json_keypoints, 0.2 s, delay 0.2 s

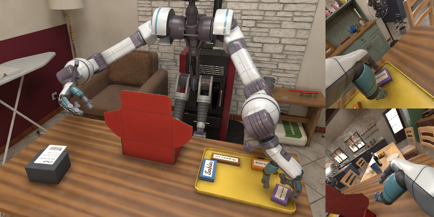R 864 -289 205, 19 89 -42, 98 -21 0, 19, tips 21 30 154, 23 86 155, 9 54 93. L 915 506 35, -1 1 -100, -31 -95 0, 41, tips 21 -15 153, 22 -101 155, 9 -54 93. Base. Camera 1627 307 699, -84 -27 -48, -30 95 -1
{"right": {"points": [840.8, -395.6, 255.2, 844.8, -285.0, 204.8, 883.2, -293.3, 204.9], "thumb": [21.3, 30.2, 153.5], "index": [22.5, 85.5, 154.5], "middle": [8.6, 54.3, 93.1]}, "left": {"points": [916.3, 504.7, 155.2, 905.0, 476.5, 35.0, 924.0, 535.0, 35.3], "thumb": [21.4, -15.4, 153.4], "index": [21.7, -100.7, 154.9], "middle": [8.8, -53.9, 92.5]}, "base": [0.0, 0.0, 0.000]}

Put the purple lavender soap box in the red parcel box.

{"right": {"points": [840.7, -395.6, 255.2, 844.6, -285.0, 204.8, 883.3, -293.4, 205.0], "thumb": [21.4, 30.1, 153.5], "index": [22.5, 86.2, 154.5], "middle": [8.5, 54.2, 93.1]}, "left": {"points": [913.5, 499.5, 154.9, 903.4, 470.5, 34.9, 922.2, 528.5, 34.9], "thumb": [21.4, -15.5, 153.4], "index": [21.7, -100.3, 154.9], "middle": [8.8, -53.9, 92.6]}, "base": [0.1, -0.2, 0.000]}
